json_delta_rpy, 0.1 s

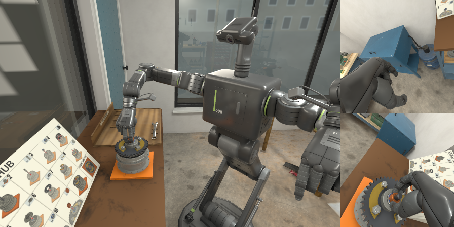R 420 -261 157, 1 0 -100, 77 64 1, 18, tips 15 30 124, 24 63 125, 6 63 125, -10 42 56, -22 42 51. L 360 359 301, 0 -1 -100, -100 1 0, 33, tips 15 -14 124, 15 -80 125, 6 -43 74, -10 -40 66, -21 -39 60. Base. Camera 774 378 617, -62 -66 -43, -73 68 0

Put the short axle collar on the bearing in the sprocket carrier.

{"right": {"grip": 0.20, "index": {"index_x": 0.0, "index_y": 2.2, "index_z": 0.1}, "middle": {"middle_x": 0.0, "middle_y": 2.2, "middle_z": 0.0}}}
